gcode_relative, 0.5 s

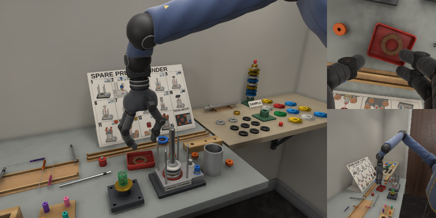R 667 133 881, -1 0 -100, -6 100 0, 52, tips 0 -38 177, 15 37 178, -15 36 178. Base. Camera 56 308 1234, 86 -36 -36, -39 -92 -2

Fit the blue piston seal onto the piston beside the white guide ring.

G91 G1 X41.1 Y-53.2 Z-12.6 A0.1 B0.0 C46.5 S53.3
